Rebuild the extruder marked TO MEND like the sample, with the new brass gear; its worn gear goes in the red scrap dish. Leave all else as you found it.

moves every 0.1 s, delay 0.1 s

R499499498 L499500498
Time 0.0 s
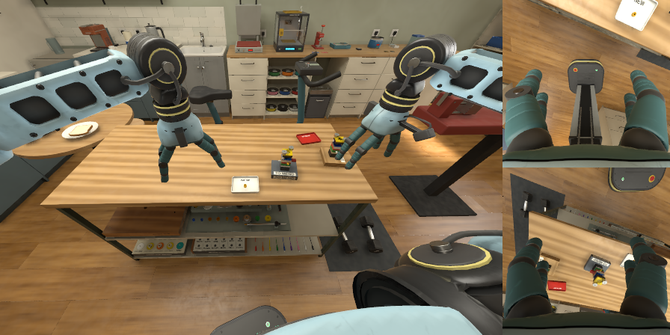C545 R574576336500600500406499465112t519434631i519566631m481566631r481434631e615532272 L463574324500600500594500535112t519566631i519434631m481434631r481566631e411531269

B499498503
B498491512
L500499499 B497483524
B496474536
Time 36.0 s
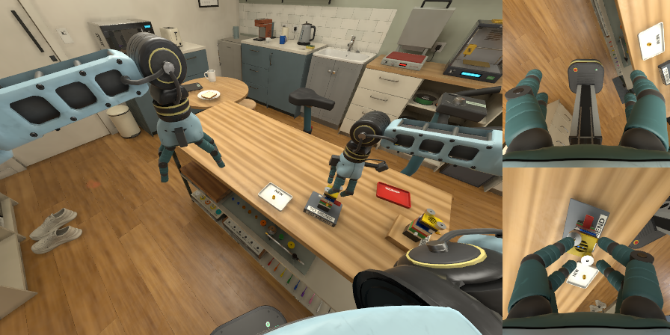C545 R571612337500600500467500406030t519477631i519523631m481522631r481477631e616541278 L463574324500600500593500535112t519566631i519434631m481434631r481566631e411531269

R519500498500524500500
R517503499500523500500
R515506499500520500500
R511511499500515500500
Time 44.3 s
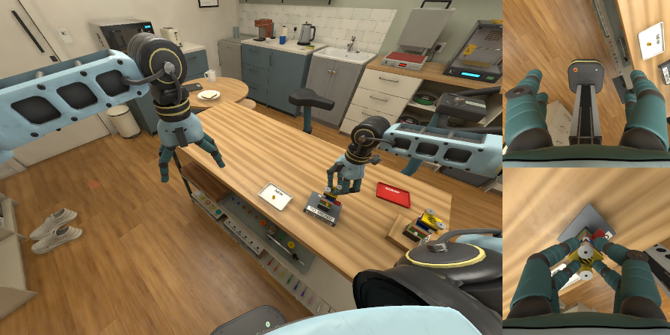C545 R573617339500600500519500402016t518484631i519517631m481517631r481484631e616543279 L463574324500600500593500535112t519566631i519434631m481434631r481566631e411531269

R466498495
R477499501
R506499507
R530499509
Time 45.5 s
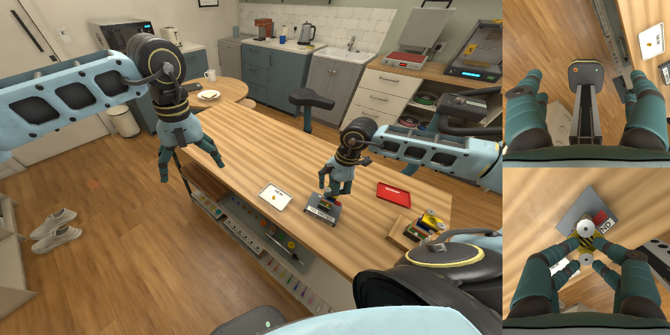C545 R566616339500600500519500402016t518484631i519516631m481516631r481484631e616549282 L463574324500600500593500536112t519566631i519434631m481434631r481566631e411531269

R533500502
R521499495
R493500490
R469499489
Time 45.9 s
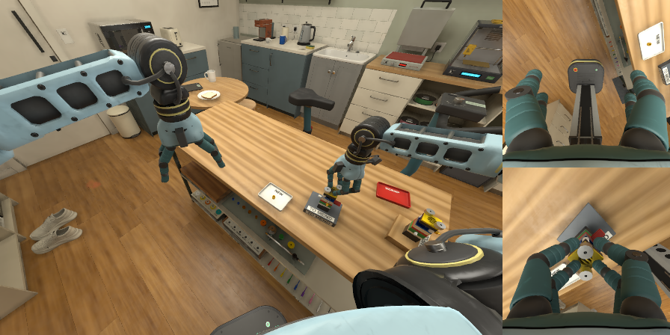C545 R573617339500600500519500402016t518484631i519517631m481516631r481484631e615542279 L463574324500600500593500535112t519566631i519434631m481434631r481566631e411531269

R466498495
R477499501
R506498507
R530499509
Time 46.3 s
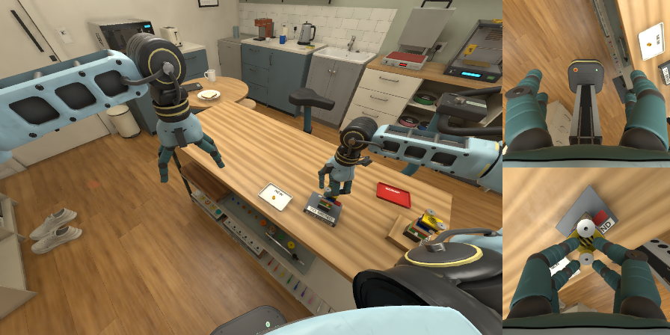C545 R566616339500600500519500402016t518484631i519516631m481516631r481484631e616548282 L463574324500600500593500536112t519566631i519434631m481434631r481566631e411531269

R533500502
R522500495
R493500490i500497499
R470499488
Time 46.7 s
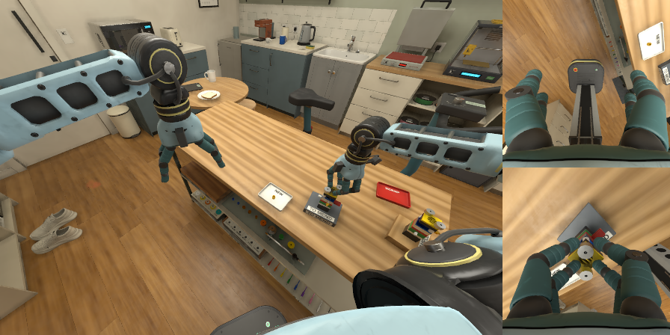C545 R573617339500600500519500402016t518484631i519517631m481517631r481484631e615542279 L463574324500600500593500535112t519566631i519434631m481434631r481566631e411531269

R466498495
R477499501
R506498507
R530499509
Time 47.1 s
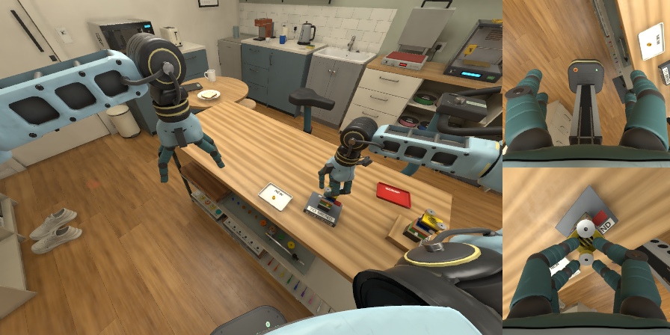C545 R566616339500600500519500402016t518484631i519516631m481516631r481484631e615548282 L463574324500600500593500536112t519566631i519434631m481434631r481566631e411531269

R533500502
R521500495
R493500490
R470498489i500499500
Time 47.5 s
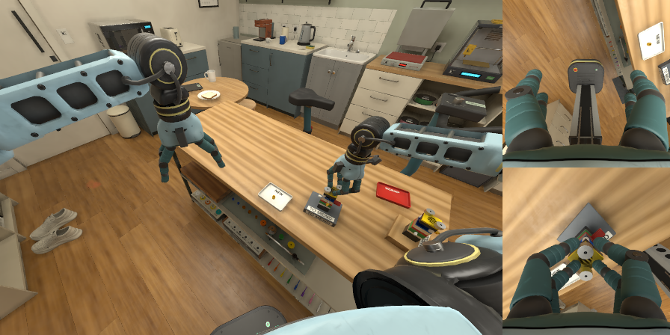C545 R573617339500600500519500402016t518484631i519516631m481516631r481484631e615542279 L463574324500600500593500535112t519566631i519434631m481434631r481566631e411531269

R466498495
R477499501
R506499507
R530499509
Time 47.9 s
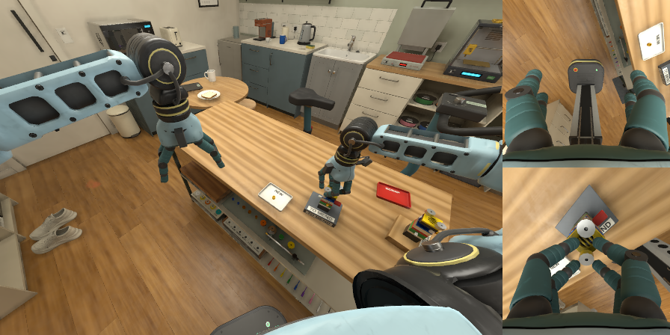C545 R566617339500600500519500402016t518484631i519516631m481516631r481484631e615548282 L463574324500600500593500536112t519566631i519434631m481434631r481566631e411531269

R533499502
R522499495
R493499490i500497499
R469499488
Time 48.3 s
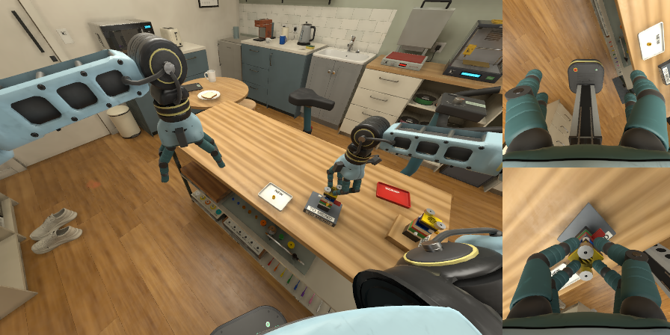C545 R573617339500600500519500402016t518484631i519517631m481517631r481484631e615541279 L463574324500600500593500535112t519566631i519434631m481434631r481566631e411531269

R466498495
R478499501
R507499507
R530500509
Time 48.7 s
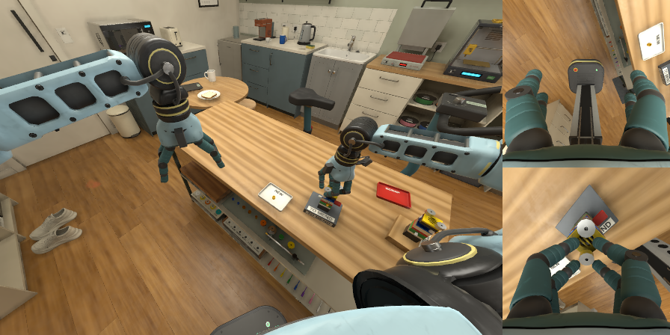C545 R566616339500600500519500402016t518484631i519516631m481516631r481484631e615547282 L463574324500600500593500536112t519566631i519434631m481434631r481566631e411531269

R532500507
R523499505
hold
hold
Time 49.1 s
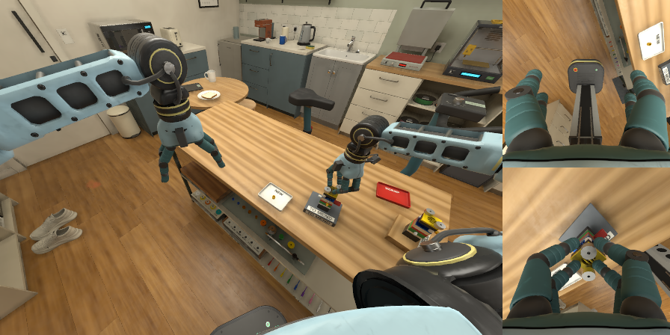C545 R574617342500600500519500402016t518484631i519517631m481517631r481484631e615542280 L463574324500600500593500535112t519566631i519434631m481434631r481566631e411531269

hold
hold
hold
hold
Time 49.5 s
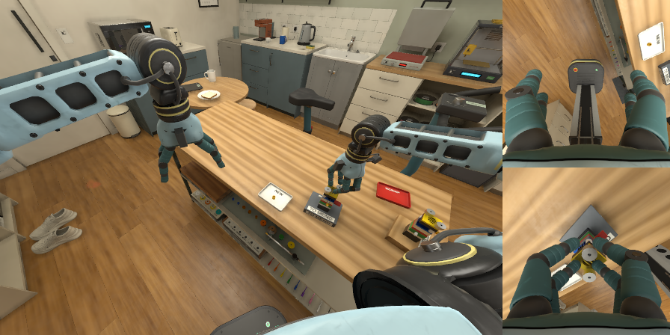C545 R574616342500600500519500402016t518484631i519516631m481516631r481484631e615542280 L463574324500600500593500535112t519566631i519434631m481434631r481566631e411531269

R501499494
R498499489
R482498486
R466499487
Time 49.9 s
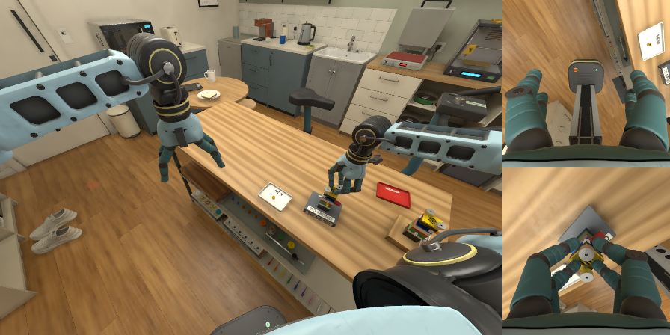C545 R573616339500600500519500402016t518484631i519516631m481516631r481484631e615540279 L463574324500600500593500535112t519566631i519434631m481434631r481566631e411531269

R466499495
R478500502
R507499507
R530499509
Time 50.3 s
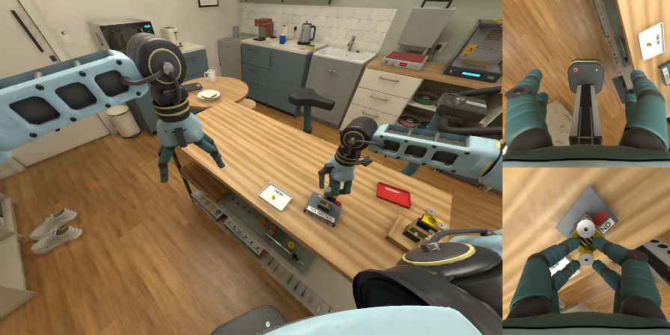C545 R566616339500600500519500402016t518484631i519516631m481516631r481484631e615547282 L463574324500600500593500536112t519566631i519434631m481434631r481566631e411531269

R533499502
R521499496501500500500
R493499490
R469499488
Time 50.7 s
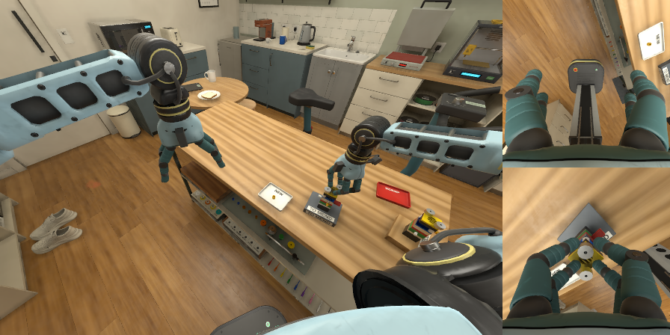C545 R573617339500600500519500402016t518484631i519516631m481516631r481484631e615540279 L463574324500600500593500535112t519566631i519434631m481434631r481566631e411531269

R466498495
R478499501
R506499507
R530499508
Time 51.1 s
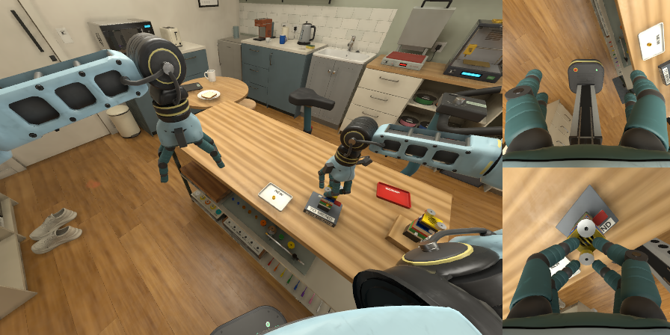C545 R566616339500600500519500402016t518484631i519516631m481516631r481484631e615546282 L463574324500600500593500536112t519566631i519434631m481434631r481566631e411531269

R533500502
R522499496
R493500490
R470499488
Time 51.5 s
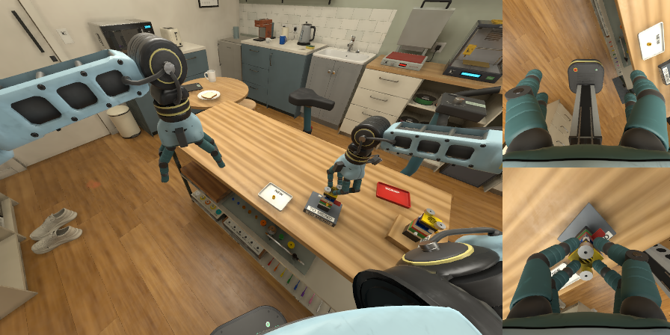C545 R573616339500600500519500402016t518484631i519516631m481516631r481484631e615539279 L463574324500600500593500535112t519566631i519434631m481434631r481566631e411531269

R466498495
R478499501
R506498507
R530499508
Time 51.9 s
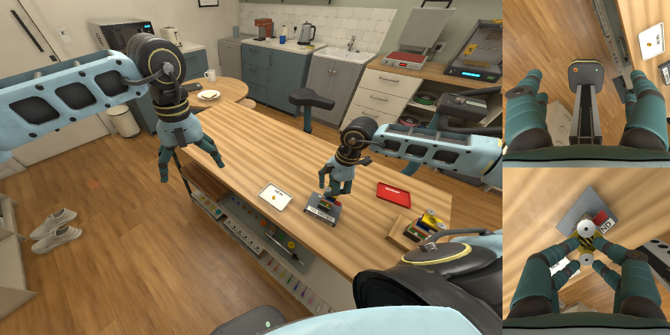C545 R566616339500600500519500402016t518484631i519516631m481516631r481484631e615546282 L463574324500600500593500536112t519566631i519434631m481434631r481566631e411531269

R533500502
R522499495
R493500490
R469499489
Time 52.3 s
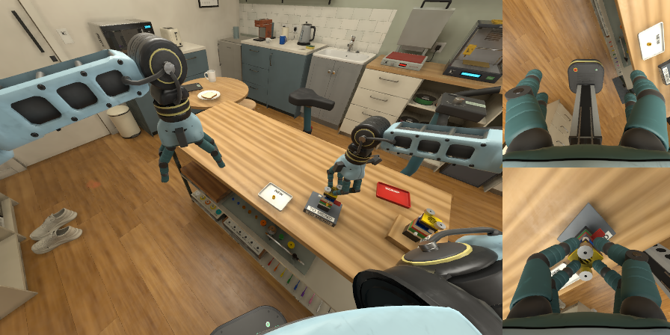C545 R573616339500600500519500402016t518484631i519516631m481516631r481484631e615539279 L463574324500600500593500535112t519566631i519434631m481434631r481566631e411531269

R466498495
R478499501
R507498507
R530499509
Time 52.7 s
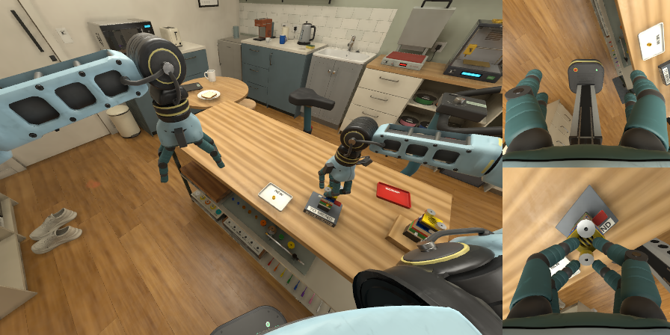C545 R566616339500600500519500402016t518484631i519516631m481516631r481484631e615546282 L463574324500600500593500536112t519566631i519434631m481434631r481566631e411531269

R533500502
R521500495i500499500
R493500490
R469499488
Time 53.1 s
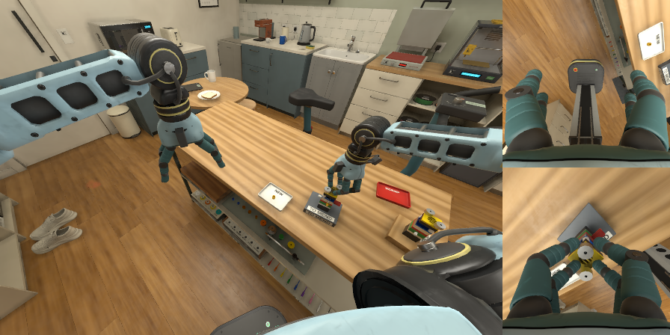C545 R573617339500600500519500402016t518484631i519516631m481516631r481484631e614538279 L463574324500600500593500535112t519566631i519434631m481434631r481566631e411531269

R466498495
R477498501
R507498507
R531499509
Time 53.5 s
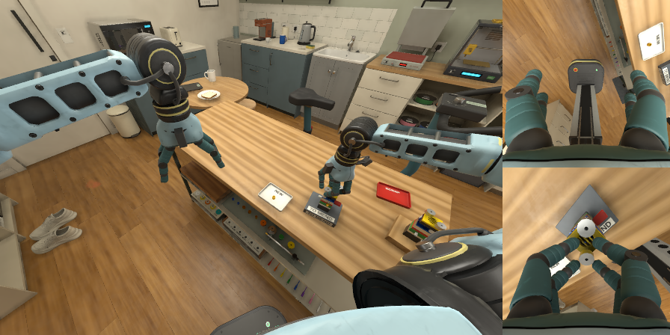C545 R566616339500600500519500402016t518484631i519516631m481516631r481484631e615545283 L463574324500600500593500536112t519566631i519434631m481434631r481566631e411531269

R533500502
R521499495
R493500490
R470499489
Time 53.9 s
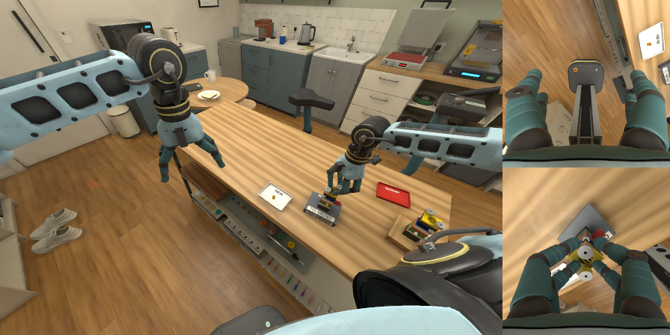C545 R573617339500600500519500402016t518484631i519517631m481516631r481484631e614538279 L463574324500600500593500535112t519566631i519434631m481434631r481566631e411531269

R466498495
R478499501
R506498507
R530499508
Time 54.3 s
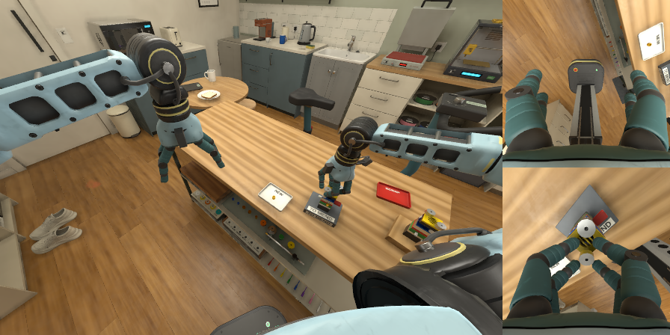C545 R566616339500600500519500402016t518484631i519516631m481516631r481484631e615545283 L463574324500600500593500536112t519566631i519434631m481434631r481566631e411531269

R533500502
R522499495
R494500490
R470499488
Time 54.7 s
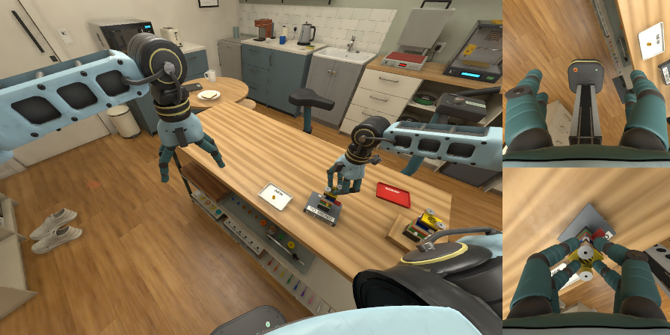C545 R573616339500600500519500402016t518484631i519517631m481516631r481484631e614537279 L463574324500600500593500535112t519566631i519434631m481434631r481566631e411531269

R466498495
R477499501
R506499507
R530499509
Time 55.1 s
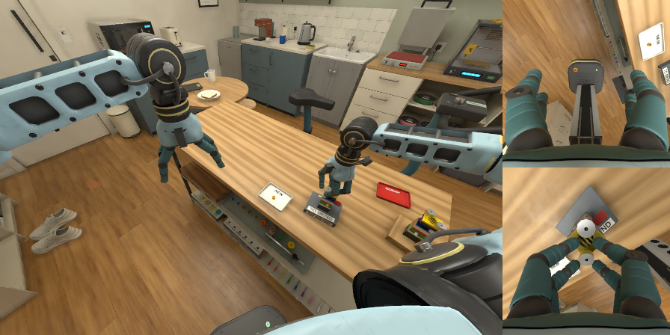C545 R566616339500600500519500402016t518484631i519516631m481516631r481484631e615544283 L463574324500600500593500536112t519566631i519434631m481434631r481566631e411531269

R534499502
R522499495
R493499490
R469499488
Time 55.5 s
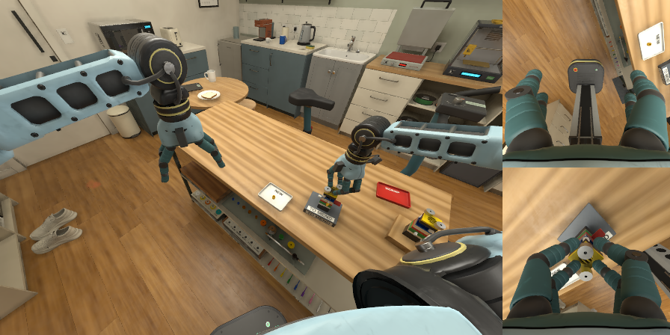C545 R573616339500600500519500402016t518484631i519517631m481516631r481484631e614537280 L463574324500600500593500535112t519566631i519434631m481434631r481566631e411531269

R466499495
R479499501
R508499508
R531499509
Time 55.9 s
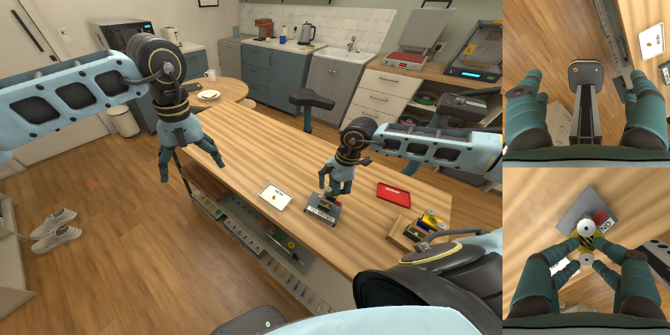C545 R566616339500600500519500402016t518484631i519516631m481516631r481484631e615544283 L463574324500600500593500535112t519566631i519434631m481434631r481566631e411531269

R533499502
R520499495
R492499489
R469499488
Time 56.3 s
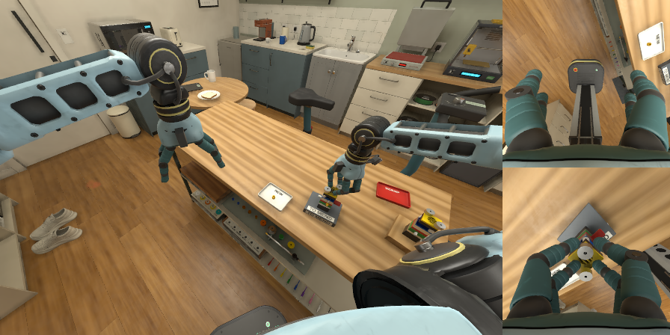C545 R572616339500600500519500402016t518484631i519517631m481516631r481484631e614536280 L463574324500600500593500535112t519566631i519434631m481434631r481566631e411531269

R467499495
R479499502
R508499508
R531499509
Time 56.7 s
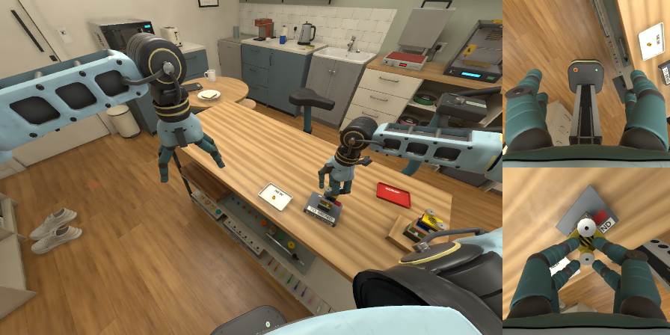C545 R566616339500600500519500402016t518484631i519516631m481516631r481484631e614543283 L463574324500600500593500535112t519566631i519434631m481434631r481566631e411531269

R532499507
R522499505
hold
hold
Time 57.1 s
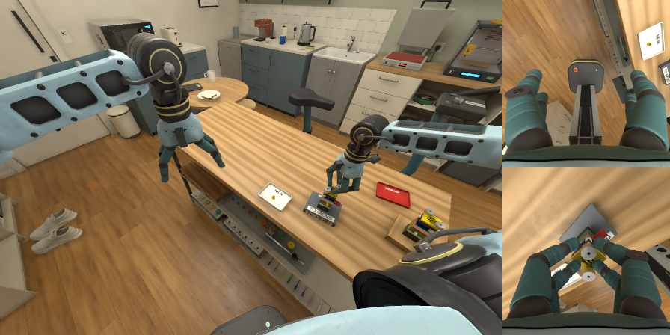C545 R574616342500600500519500402016t518484631i519517631m481516631r481484631e614538281 L463574324500600500593500535112t519566631i519434631m481434631r481566631e411531269

hold
hold
hold
hold
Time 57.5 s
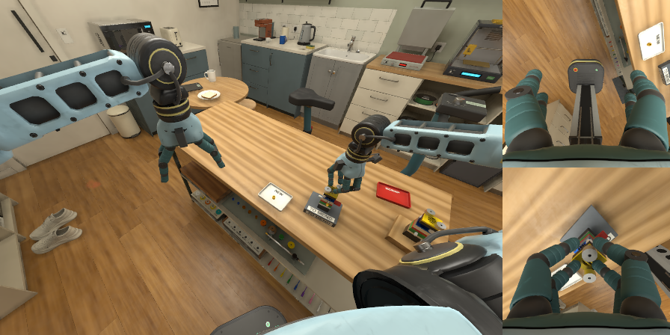C545 R574616342500600500519500402016t518484631i519516631m481516631r481484631e614537281 L463574324500600500593500535112t519566631i519434631m481434631r481566631e411531269

R500499494
R498499489
R482498485
R466498486
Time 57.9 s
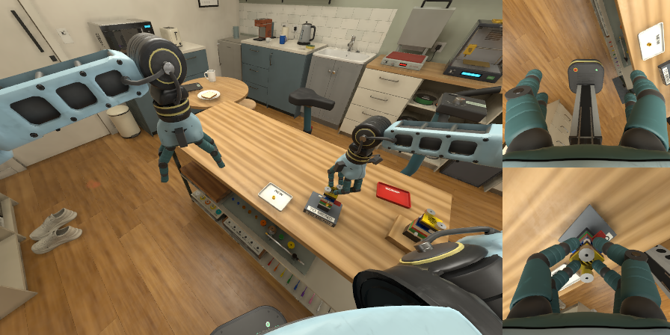C545 R573616339500600500519500402016t518484631i519516631m481516631r481484631e614535280 L463574324500600500593500535112t519566631i519434631m481434631r481566631e411531269

R466499495
R480500502
R508499508
R531499509
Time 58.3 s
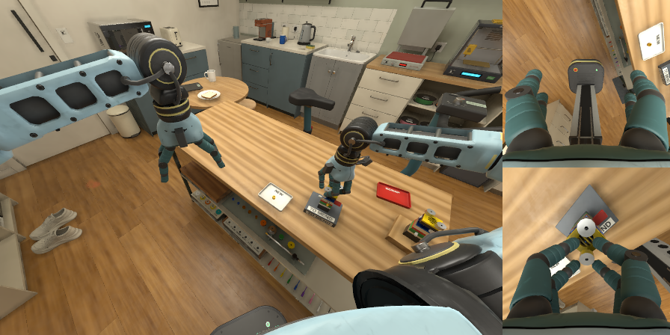C545 R566616339500600500519500402016t518484631i519516631m481516631r481484631e614542283 L463574324500600500593500536112t519566631i519434631m481434631r481566631e411531269

R533499502
R520499495
R492499489
R469499488
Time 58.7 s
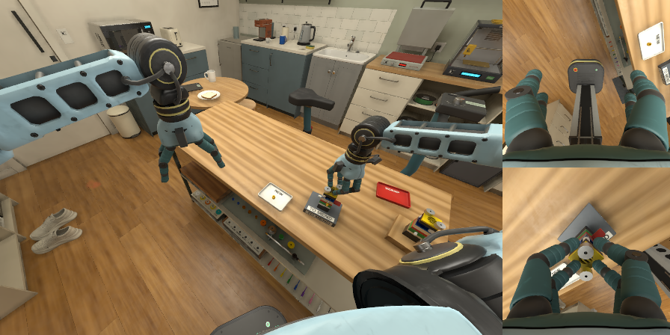C545 R573616339500600500519500402016t518484631i519517631m481516631r481484631e613535280 L463574324500600500593500535112t519566631i519434631m481434631r481566631e411531269

R467498495
R480499502
R508499508
R531500510
